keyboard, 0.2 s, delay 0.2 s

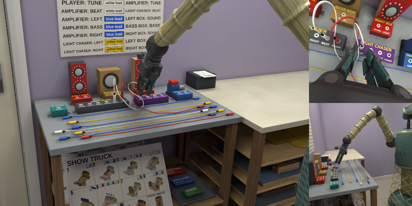R -34 422 1335, -22 88 42, 91 3 41, 24. Base. Camera 503, 1 34 94, 100 -3 0

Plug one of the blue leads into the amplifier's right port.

> d1 r27 s13 k7 e4 j2 z10
